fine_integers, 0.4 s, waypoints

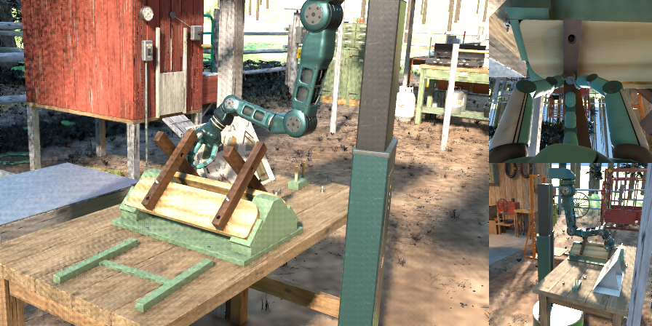R 478 45 157, 17 69 -70, -77 54 35, 25, tips 0 -21 152, 18 10 152, -18 10 152. Base. Camera -316 1778 641, 32 -91 -25, -94 -34 4
47760,4461,15718,-10091,23199,8424,2515,0,-2121,15232,1807,1043,15237,-1780,1028,15176,0,0,0

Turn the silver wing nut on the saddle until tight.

48199,4272,15583,-5686,25595,9796,2488,0,-2135,15207,1883,1041,15194,-1814,1101,15198,2,0,1
